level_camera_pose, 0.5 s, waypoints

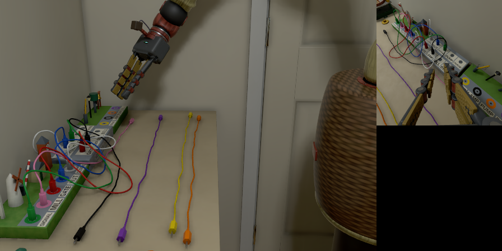R -184 289 1013, -51 71 -50, -70 0 71, 21. Base. Camera 433, 0 36 93, 100 1 0
R454572503449571450430500571021 B500500500

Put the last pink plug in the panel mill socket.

R453572518485594470410500544021
